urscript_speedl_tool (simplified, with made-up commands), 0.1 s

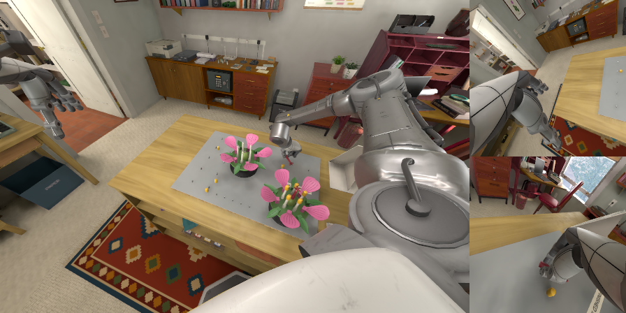R 291 634 597, -3 99 13, 98 0 20, 1, tips 16 38 134, 17 61 136, 7 49 68, -11 47 60. L -397 212 322, 0 100 0, 42 0 -91, 104, tips 9 10 133, 25 -112 135, 6 -113 135, -11 -113 131. Base. Head -25 47. Camera 695, 0 73 68, 100 0 0

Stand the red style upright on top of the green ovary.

right: speedl(in_tool([0.130, -0.037, -0.003, -0.11, 0.06, 0.71]), a=5)
right: rq_move(255)
right: set_thumb([0.000, 0.000, 0.000])
right: set_index([0.000, 0.000, 0.000])
right: set_middle([0.000, 0.000, 0.000])
right: set_ring([0.000, 0.000, 0.000])
left: speedl(in_tool([0.000, 0.000, 0.000, 0.00, 0.00, 0.00]), a=5)
left: rq_move(0)
left: set_thumb([0.000, 0.000, 0.000])
left: set_index([0.000, 0.000, 0.000])
left: set_middle([0.000, 0.000, 0.000])
left: set_ring([0.000, 0.000, 0.000])
set_base([0.000, 0.000, 0.00])
set_head([0.00, 0.00])
